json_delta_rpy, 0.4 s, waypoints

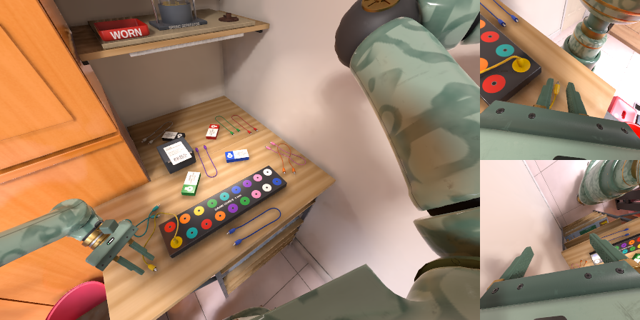R 141 -489 380, 0 0 -100, 0 100 0, 110. L 349 169 41, -55 -55 -63, -72 70 1, 26. Base. Head -20 47. Camera 136 -28 590, 64 -24 -73, -34 -94 0

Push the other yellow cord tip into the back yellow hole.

{"right": {"position": {"x": 0.1, "y": -0.1, "z": -0.1}}, "left": {"position": {"x": 0.4, "y": -1.5, "z": -27.5}, "rotation": {"roll": -0.4, "pitch": 0.1, "yaw": 0.0}}}
